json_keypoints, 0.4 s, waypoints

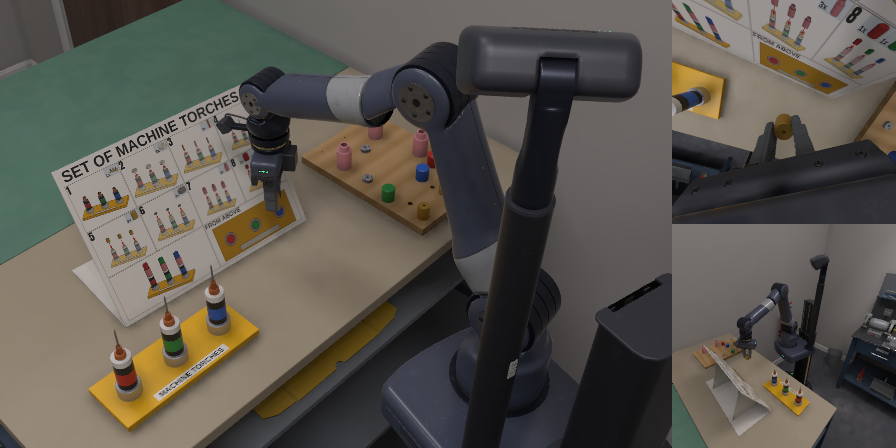R 510 163 161, 0 0 -100, 76 -65 0, 24. Base. Camera -514 693 1147, 62 -40 -67, -54 -84 0
{"arm": {"points": [509.7, 163.2, 280.7, 493.5, 177.3, 160.6, 526.8, 149.0, 160.8]}, "base": [0.0, 0.0, 0.000]}

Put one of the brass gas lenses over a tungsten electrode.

{"arm": {"points": [456.9, 296.9, 309.0, 447.5, 299.5, 188.9, 467.0, 294.7, 189.0]}, "base": [0.0, -0.1, 0.000]}
